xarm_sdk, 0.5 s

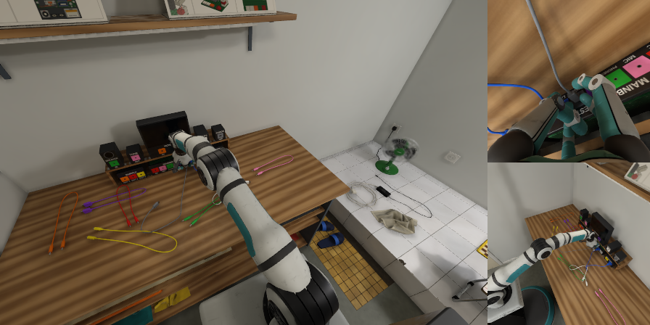R 859 141 44, 34 1 -94, 94 2 34, 42, tips 0 28 100, 22 -7 147, 16 24 147, -18 24 148, -22 -7 147. Base. Camera 19 154 783, 67 -30 -68, -41 -91 0
arm.set_servo_cartesian([858.6, 141.1, 43.7, 160.1, -0.2, 91.0])
arm.set_gripper_position(227)
arm.move_thumb(0.0, 28.3, 100.3)
arm.move_index(21.6, -7.1, 146.6)
arm.move_middle(16.2, 24.1, 147.4)
arm.move_ring(-17.6, 24.1, 147.7)
arm.move_little(-21.9, -6.7, 146.9)
base.move(0.0, 0.0, 0.0)

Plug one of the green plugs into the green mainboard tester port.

arm.set_servo_cartesian([838.4, 139.6, 85.8, 160.1, -0.2, 90.8])
arm.set_gripper_position(228)
arm.move_thumb(0.0, 28.2, 100.3)
arm.move_index(21.8, -7.3, 146.5)
arm.move_middle(17.8, 24.4, 146.8)
arm.move_ring(-17.6, 24.1, 146.7)
arm.move_little(-22.4, -6.7, 147.0)
